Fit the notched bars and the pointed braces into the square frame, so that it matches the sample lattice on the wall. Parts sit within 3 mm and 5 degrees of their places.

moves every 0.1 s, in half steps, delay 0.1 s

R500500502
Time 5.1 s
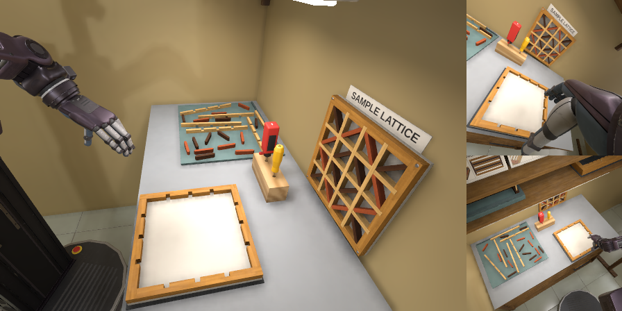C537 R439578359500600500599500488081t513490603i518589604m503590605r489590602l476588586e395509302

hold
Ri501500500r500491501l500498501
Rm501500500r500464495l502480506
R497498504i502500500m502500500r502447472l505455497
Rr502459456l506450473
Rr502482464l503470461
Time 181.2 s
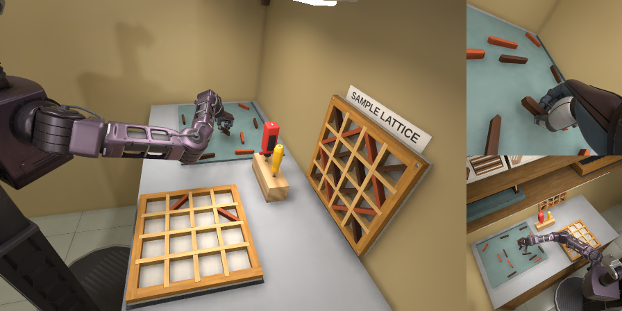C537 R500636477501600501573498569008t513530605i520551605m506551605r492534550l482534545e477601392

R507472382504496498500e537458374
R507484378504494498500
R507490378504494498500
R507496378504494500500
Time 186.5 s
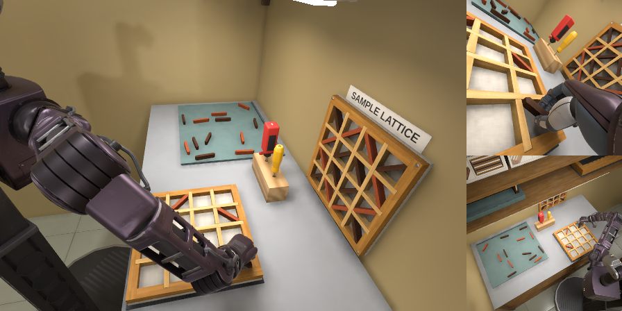C537 R514642331509599513552484584008t512530605i519551605m505551605r492536548l482535544e459551310

R502504506482500512500
R500508506
R498510504
R498512502
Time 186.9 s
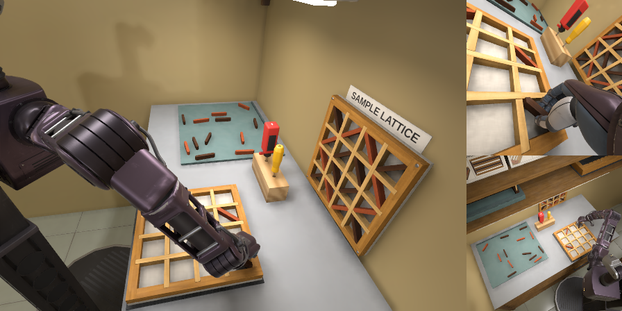C537 R514644331501600501553499585008t512530605i519551605m505551605r492536548l482535544e463548316

R498510502
R500506504
hold
hold
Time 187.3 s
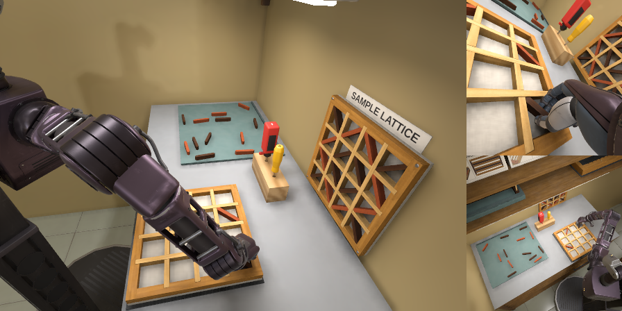C537 R514646331501600501553499585008t512530605i519551605m505551605r492536548l482535544e464550315

hold
Rt500503499i500499500m500498499
R498500502t501500500i500499500m500499500
Rt500498500i500502500m500502500
Rt500496500i500504500m500505500
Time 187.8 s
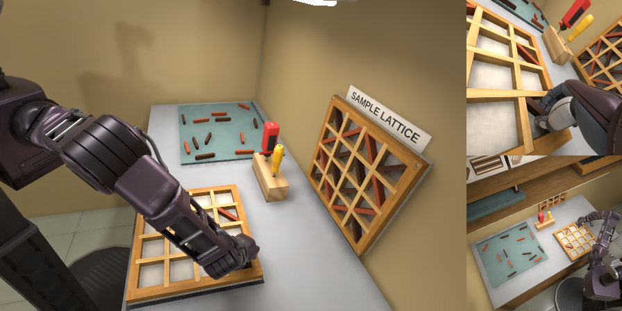C537 R514646331501600501553499585010t512529605i520551605m505551605r492536548l482535544e464550315

Ri500504500
Rt500496500i500502500m500502500r500500501l500500501
Ri500499500r500498503l500498502
Ri500499500l500499503
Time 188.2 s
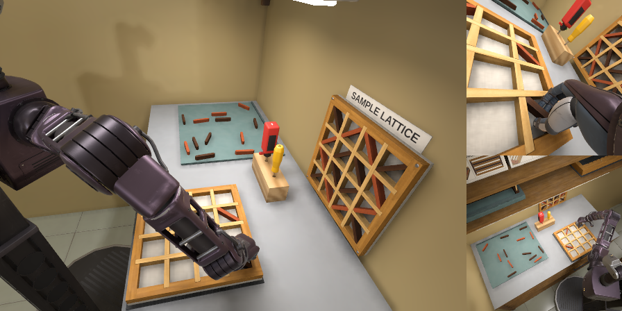C537 R514646331501600501553499585017t512525605i520555605m505555605r492536548l482535544e464550315

Rr500499502
Rr500500501
R498498502
R498496502
R498490502r500500501
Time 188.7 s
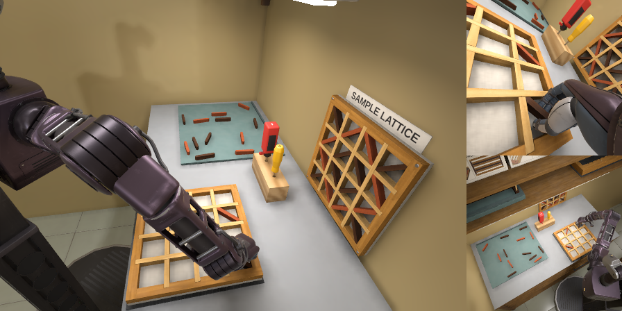C537 R514646331501600501553499585018t512524605i520554605m505555605r492534551l482534547e464550315

R500480502r500500502l500500501
R500466508i500501500
R500450518498498500500t501500500r500500502l500500501
R500446542498492498500r500500502
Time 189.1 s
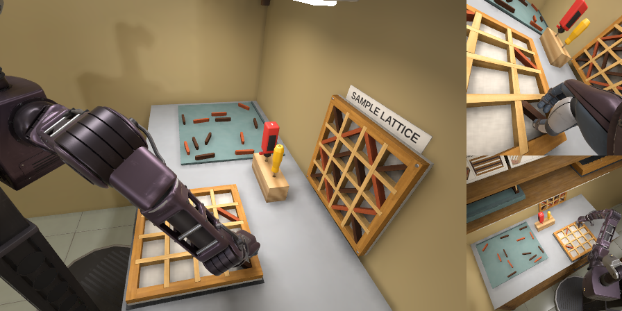C537 R514641332501600501553499585019t512524605i520555605m505555605r492534553l481534548e463547316

R502454574498486496500r500500502l501499502
R507468600498484496500
R507478612498482496500
R507486612498482496500
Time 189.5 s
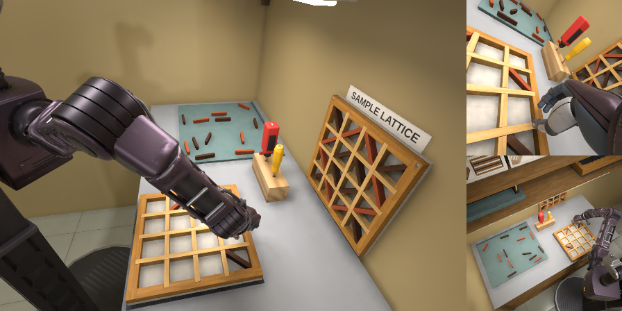C537 R515633347503600499545499589019t513524605i520555605m505555605r492534555l482533550e463539320

R505492614498480494500
R507494614498480494500
R507496614498480494500
R507498612498482494500
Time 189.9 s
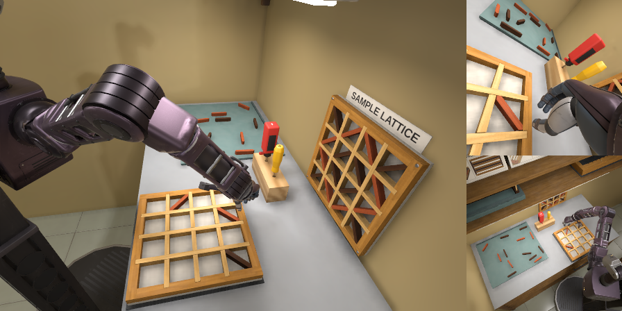C537 R517631369507600498533500594019t513524605i520555605m505555605r492534555l482533550e468538329

R505500612500482494500
R505500612500482494500
R507498610500482494500
R507498612500480494500
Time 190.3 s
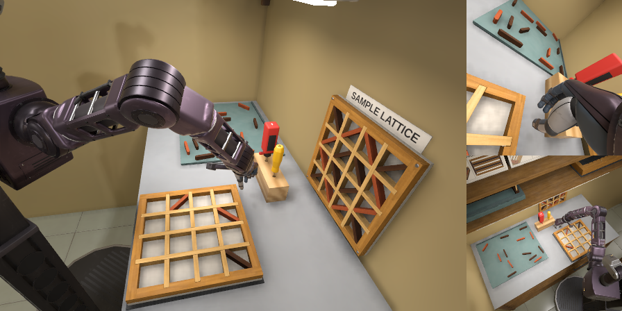C537 R518632391510599497521500598019t513524605i520555605m505555605r492534555l482533550e474539340

R507498612500480492500
R507498610500480492500
R507498610500482492500
R507498612502482494500
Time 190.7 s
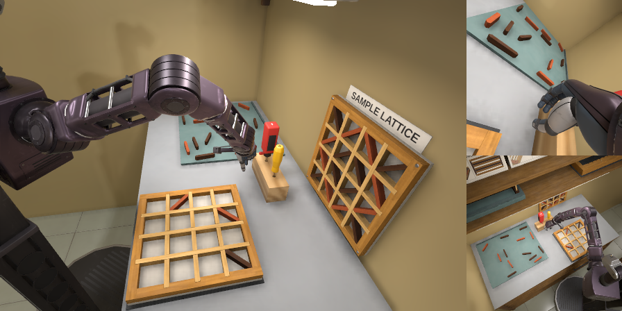C537 R520632413515599498507501600019t513524605i520555605m505555605r492534555l482533550e479541356

R507500612502482494500
R507502608502480494500
R507504606502482492500
R504506594502484494500
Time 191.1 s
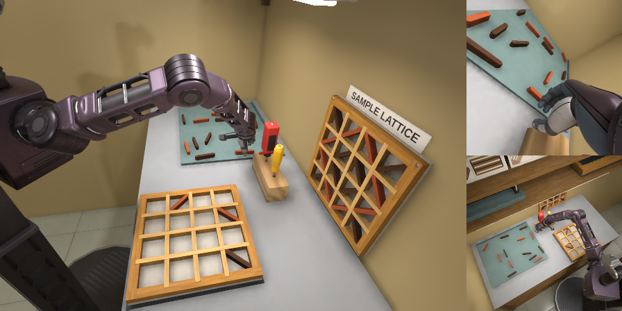C537 R522633434518598500494501600019t513524605i520555605m505555605r492534555l482533550e481545373

R502506580502486494500
R502508558502490496500
R502510536502494496500
R500508516
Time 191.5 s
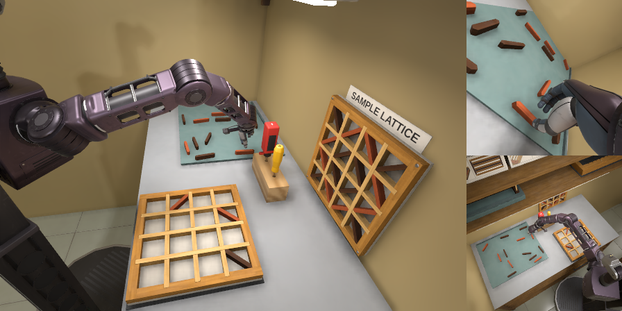C537 R523635449521598502486501599019t513524605i520555605m505555605r492534555l482533550e481552387

hold
hold
hold
R498498500
R498496500500498500500
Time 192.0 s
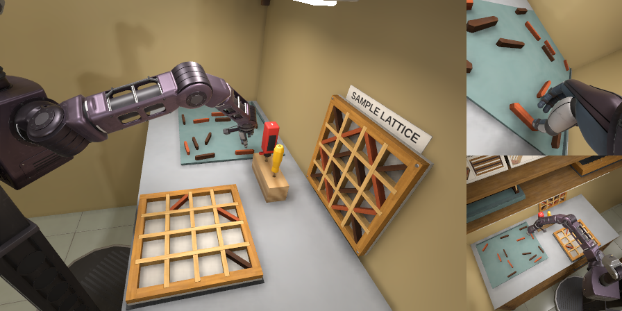C537 R523636450522598503486500599019t513524605i520555605m505555605r492534555l482533550e481553389

R496486502
R492472506500494500500
R482454516500490500500
R474440526500482500500
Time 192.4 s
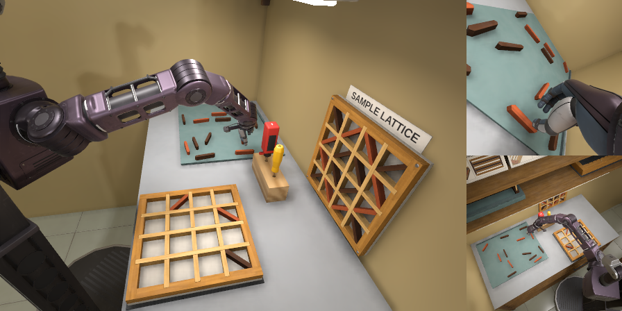C537 R522632451521598504483500599019t513524605i520555605m505555605r492534555l482533550e480552389

R464426538500474500500e482468512
R456416548500468500500e486474510
R452414554500466500500e490484508
R452420550500468500500e490488512
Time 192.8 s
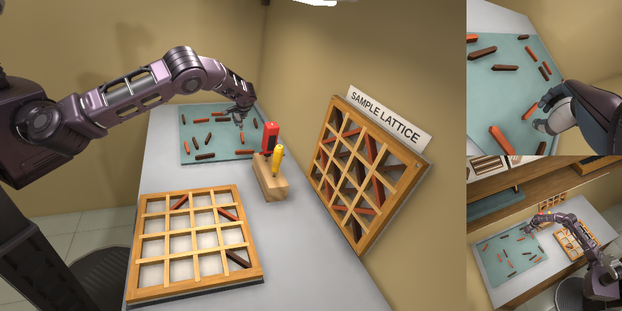C537 R515618460521598507465500594019t513524605i520555605m505555605r492534555l482533550e477546391

R460430542500472500500e492496514
R466442534500476500500e492498516
R476460524500484500500
R484476516500490500500
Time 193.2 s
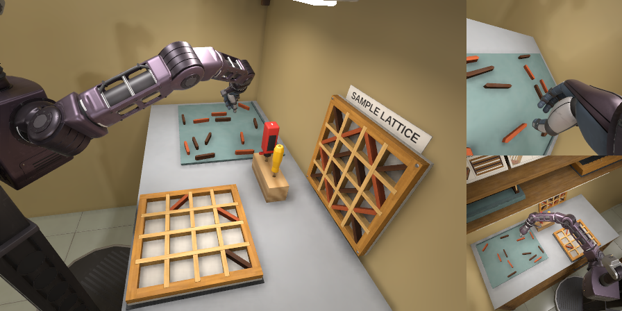C537 R509606467519598511450500587019t513524605i520555605m505555605r492534555l482533550e475544394

R490488508
hold
hold
R498498498
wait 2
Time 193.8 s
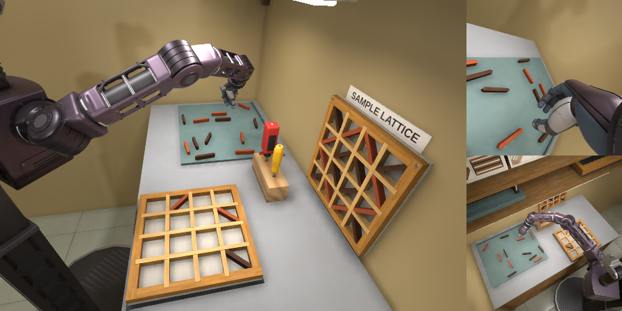C537 R507603469519598511446500584019t513524605i520555605m505555605r492534555l482533550e474544395

hold
R496498496
hold
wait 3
B501502497
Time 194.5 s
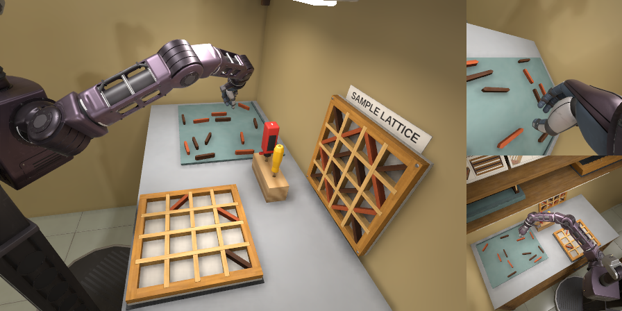C537 R507603469519598511446500584019t513524605i520555605m505555605r492534555l482533550e474543395

B506508488
B512517474
B519526460
R494498504 B524534448
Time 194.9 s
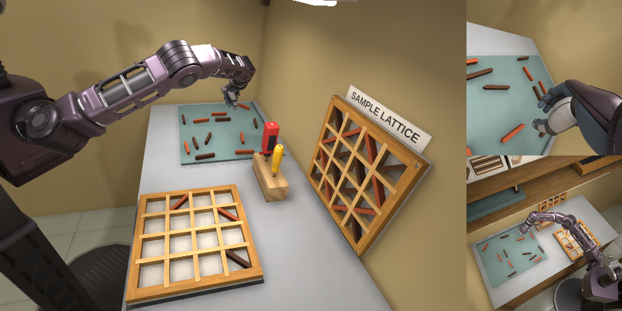C537 R509603466519598511451500587019t513524605i520555605m505555605r492534555l482533550e473543395

B530540438
B534545430
B537548424
B539550421
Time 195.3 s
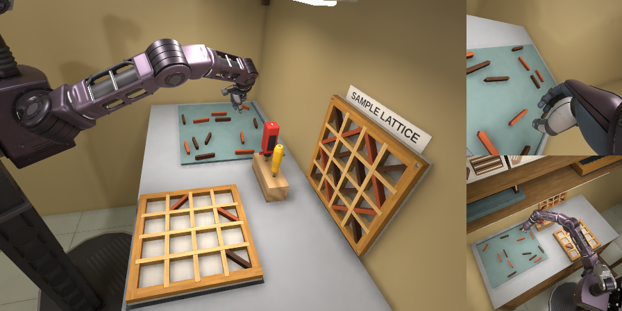C537 R515602458521598507467500594019t513524605i520555605m505555605r492534555l482533550e468543394

B539550421
B538549423
B535545428
B531540436
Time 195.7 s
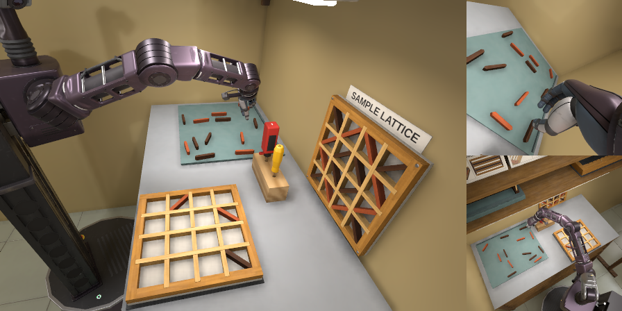C537 R522603447522598502489500599019t513524605i520555605m505555605r492534555l482533550e461543394

B526534446
B519527458
B513519471
B507510485
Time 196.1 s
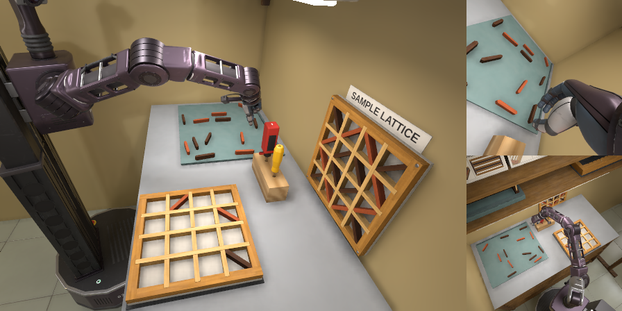C537 R525603438522598499503500600019t513524605i520555605m505555605r492534555l482533550e456543395

hold
hold
hold
hold
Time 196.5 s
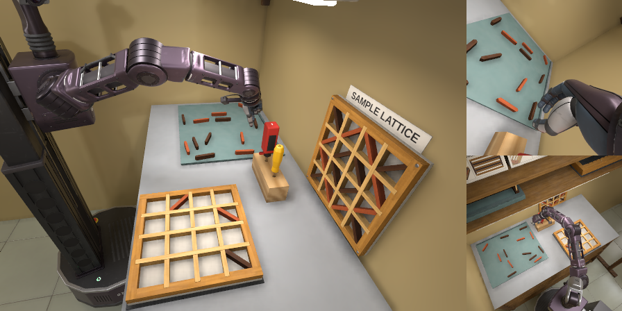C537 R525603437522598499505500600019t513524605i520555605m505555605r492534555l482533550e456543395

hold
hold
hold
hold
E512500
